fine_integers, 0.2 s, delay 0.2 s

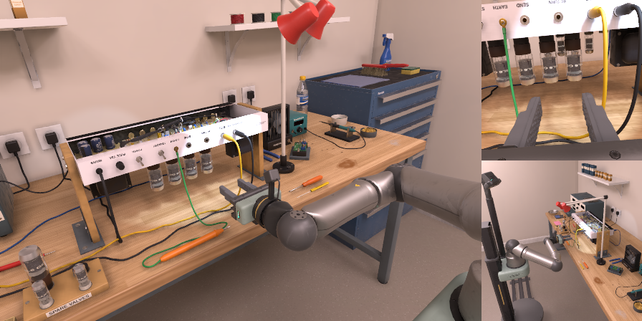R 569 155 921, 100 1 0, 1 -100 0, 43. Base. Camera 10 489 1291, 76 -50 -42, -57 -82 -6
56870,15542,92141,-22199,-97,-22171,4313,0,0,0

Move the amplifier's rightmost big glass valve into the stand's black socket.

57183,14436,92238,-22225,-76,-22157,4314,2,-3,0
